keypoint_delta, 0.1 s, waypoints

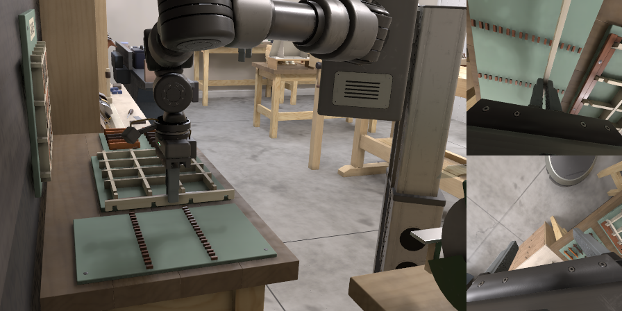R 46 173 1638, 0 100 0, -21 0 -98, 110. L -108 373 905, 0 100 0, -32 0 95, 7. Camera 437, 1 30 95, 100 -4 0

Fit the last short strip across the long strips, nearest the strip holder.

R500500501499500499499500499 L478499597500501493496501507
